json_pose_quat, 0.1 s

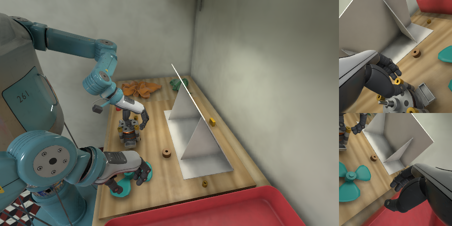R 429 -308 166, 0 0 -100, 92 39 0, 32, tips 15 23 124, 24 70 125, 6 70 126. L 454 -33 113, 0 -1 -100, -100 0 0, 20, tips 15 -29 124, 24 -65 125, 7 -65 125. Base. Camera 482 -544 547, 16 79 -60, 98 -20 1
{"right": {"position": [0.429, -0.308, 0.166], "rotation": [0.002, 0.552, 0.834, 0.001], "gripper": 0.032, "thumb": [0.015, 0.023, 0.124], "index": [0.024, 0.070, 0.125], "middle": [0.006, 0.070, 0.126]}, "left": {"position": [0.454, -0.033, 0.113], "rotation": [0.003, 0.707, -0.707, 0.003], "gripper": 0.020, "thumb": [0.015, -0.029, 0.124], "index": [0.024, -0.065, 0.125], "middle": [0.007, -0.065, 0.125]}, "base": [0.000, 0.000, 0.000]}

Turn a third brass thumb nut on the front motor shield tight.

{"right": {"thumb": [0.015, 0.024, 0.124]}, "left": {"position": [0.453, -0.032, 0.112], "rotation": [0.002, 0.846, -0.533, 0.000], "index": [0.024, -0.064, 0.125]}}
